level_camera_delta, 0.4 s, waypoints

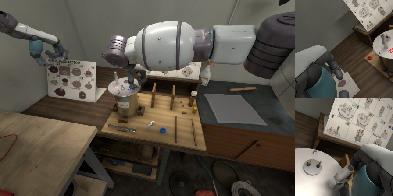R -52 352 526, 0 100 0, 60 0 80, 11, tips 24 36 133, 26 80 136, 9 54 92. L -413 208 492, -1 100 0, -38 0 -92, 16, tips 24 -33 133, 26 -83 135, 8 -55 93. Base. Head 11 40. Camera 578, 0 64 77, 100 0 0

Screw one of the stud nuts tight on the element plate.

R500499502500443501501t500500500i500500500m500500499 L500500500500500500499t500499499i500500500m500500500 B500500500
